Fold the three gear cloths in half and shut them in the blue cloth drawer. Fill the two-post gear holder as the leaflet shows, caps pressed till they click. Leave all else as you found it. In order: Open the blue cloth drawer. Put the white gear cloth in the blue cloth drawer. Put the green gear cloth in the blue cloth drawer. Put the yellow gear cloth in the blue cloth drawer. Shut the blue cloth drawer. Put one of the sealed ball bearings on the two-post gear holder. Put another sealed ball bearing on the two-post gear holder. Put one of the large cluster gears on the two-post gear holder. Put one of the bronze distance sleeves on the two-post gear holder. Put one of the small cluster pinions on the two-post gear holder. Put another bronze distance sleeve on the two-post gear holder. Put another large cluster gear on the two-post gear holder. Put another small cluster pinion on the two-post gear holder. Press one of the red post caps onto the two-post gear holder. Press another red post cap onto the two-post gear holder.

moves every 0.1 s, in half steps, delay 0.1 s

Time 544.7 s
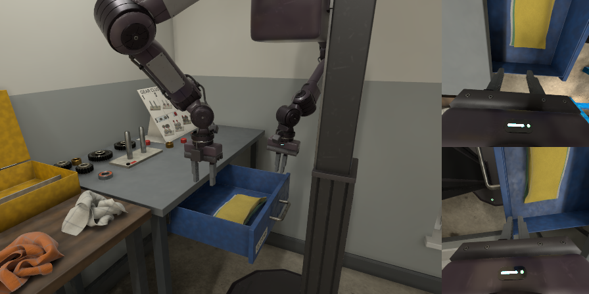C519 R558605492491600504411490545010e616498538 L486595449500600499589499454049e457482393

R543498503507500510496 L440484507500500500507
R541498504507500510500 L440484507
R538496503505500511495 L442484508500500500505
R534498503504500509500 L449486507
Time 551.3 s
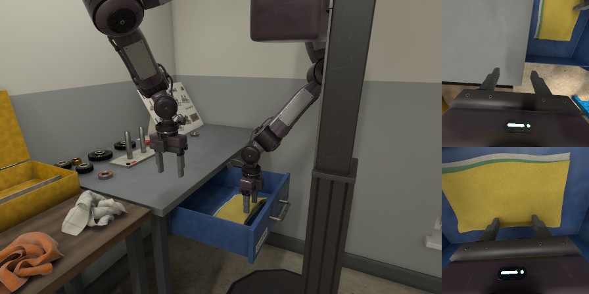C519 R529635476501600500546500589070e589515489 L461589452500600500589500454068e453475392

R512506497
R512506497
R511504495
R511504495
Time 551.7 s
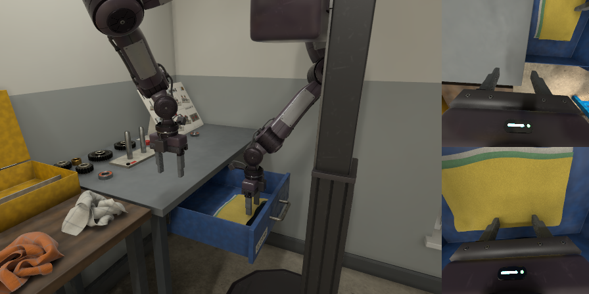C519 R531636475500600500546500589070e589515489 L461589452500600500589500454068e453475392

R511504495
R511504495
R510502498
R508502499
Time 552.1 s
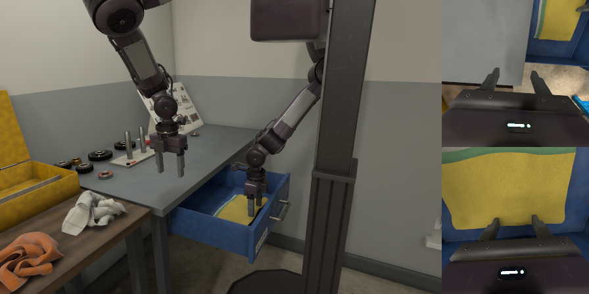C519 R533637474500600500546500589070e590515488 L461589452500600500589500454068e453475392

hold
hold
hold
R500498500
R502488499
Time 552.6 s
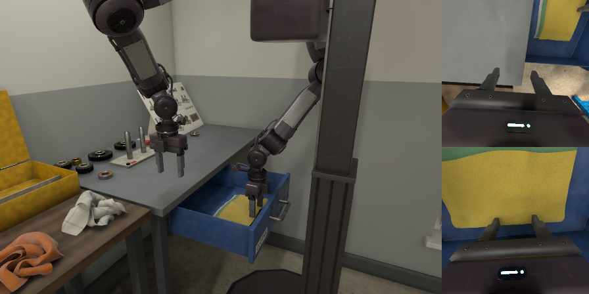C519 R533637474500600500546500589070e590515488 L461589452500600500589500454068e453475392

R504474498
R504460500
R503450501
R504442505
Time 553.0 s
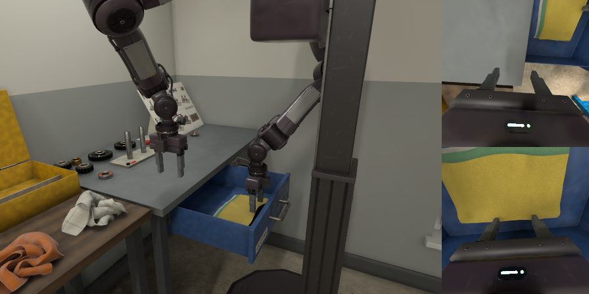C519 R533631474500600500546500589070e594513488 L461589452500600500589500454068e453475392

R506436508
R504432509
R504434509501500502492
R515446515502500504500
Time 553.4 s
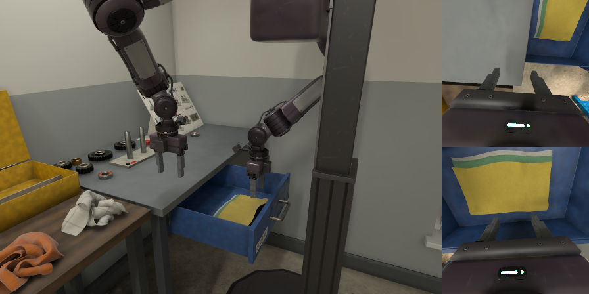C519 R534616475500600500546500589070e603510490 L461589452500600500589500454068e453475392

R528458520503500507476
R543472529505500511500
R554484533507500512460e558464529
R559488535508500514500
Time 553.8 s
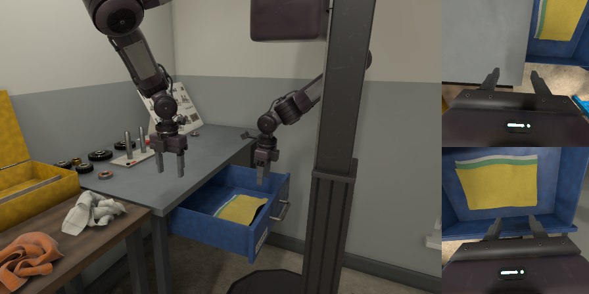C519 R541608480494600503546500589052e614505494 L461589452500600500589500454068e453475392

R558488534506500515470
R558488534506500515500
R556488533508500514491
R548488529507500512500
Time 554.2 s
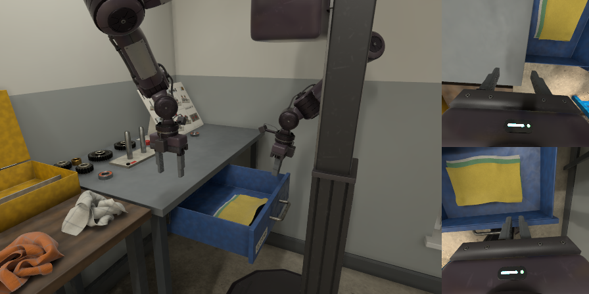C519 R553605488483598508546501589008e626495500 L461589452500600500589500454068e453474392

R538490523504500509495
R529494518503500507500
R521496513
R511498506501500502500
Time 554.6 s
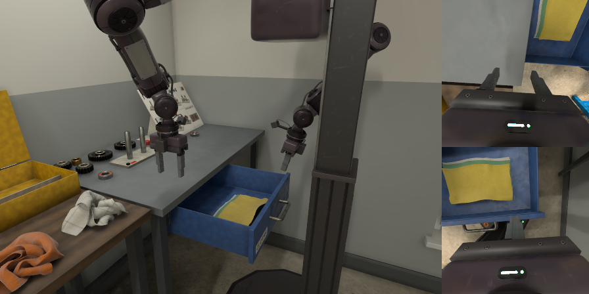C519 R561604493477597511546501589000e633488505 L461588452500600500589500454068e453474392

hold
hold
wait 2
R501500497
hold
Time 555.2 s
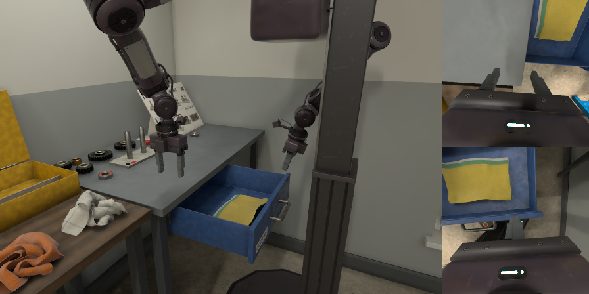C519 R562603493477597511546501589000e633487506 L461588452500600500589500454068e453474392

hold
R502500499
hold
R502500499501500502500
R506502499503500503500
R513506499505500507500
